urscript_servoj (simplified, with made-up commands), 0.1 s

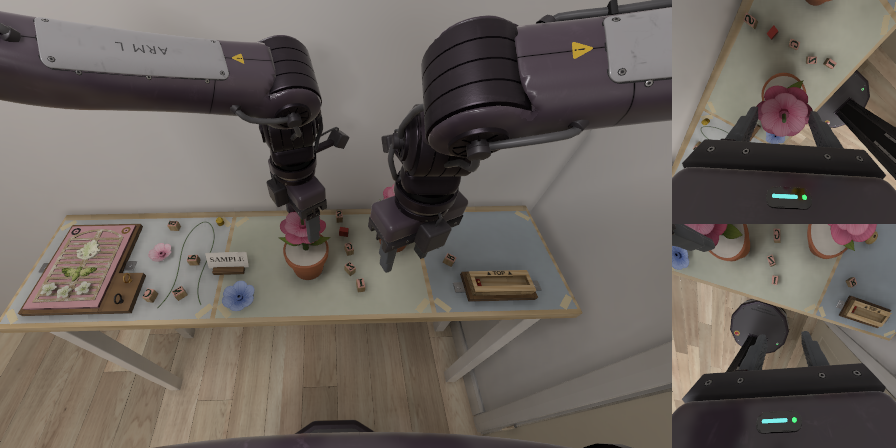R joints 129 34 -114 124 -71 25 156, 381 -109 231, 0 0 -100, 38 -92 0, 50. L joints 115 15 -118 92 -67 23 107, 499 53 173, 0 -1 -100, -85 -52 0, 73. Torso joints 727. Base. Camera 131 -2 631, 61 -1 -79, -2 -100 0
right: servoj([2.2459, 0.5863, -1.9848, 2.1711, -1.2419, 0.4438, 2.7221])
right: rq_move(140)
left: servoj([2.0073, 0.2699, -2.0627, 1.6127, -1.1774, 0.4020, 1.8662])
left: rq_move(86)
set_torso([0.727])
set_base([0.000, 0.000, 0.0000])

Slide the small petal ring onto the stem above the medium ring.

left: servoj([2.0126, 0.2731, -2.0595, 1.6165, -1.1826, 0.4063, 1.8658])
left: rq_move(107)
set_base([0.000, 0.000, -0.0002])
